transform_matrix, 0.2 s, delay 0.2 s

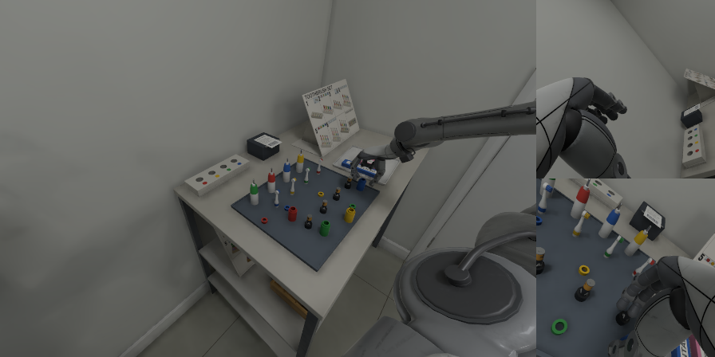R 453 -645 96, 0 0 -100, 98 21 0, 39, tips 14 23 134, 26 78 136, 6 78 135, -11 43 71. L 561 224 370, 42 -51 -75, -44 61 -66, 104, tips 9 10 133, 25 -112 135, 6 -113 135, -11 -113 131. Base. Head -32 37. Camera 127 -48 549, 67 -42 -61, -53 -85 0
right matrix: -0.207 0.978 -0.001 0.453 0.978 0.207 0.004 -0.645 0.004 0.000 -1.000 0.096; gripper: 0.039; thumb: 0.014 0.023 0.134; index: 0.026 0.078 0.136; middle: 0.006 0.078 0.135; ring: -0.011 0.043 0.071
left matrix: -0.796 -0.438 0.418 0.561 -0.605 0.613 -0.509 0.224 -0.034 -0.658 -0.753 0.370; gripper: 0.104; thumb: 0.009 0.010 0.133; index: 0.025 -0.112 0.135; middle: 0.006 -0.113 0.135; ring: -0.011 -0.113 0.131
base: 0.000 0.000 0.000
head: -0.560 0.647

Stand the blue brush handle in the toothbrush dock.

right matrix: 0.105 0.994 0.007 0.469 0.994 -0.105 -0.001 -0.669 -0.001 0.007 -1.000 0.094; index: 0.025 0.078 0.136
left matrix: -0.796 -0.438 0.418 0.561 -0.605 0.613 -0.509 0.224 -0.033 -0.658 -0.752 0.369
head: -0.559 0.647
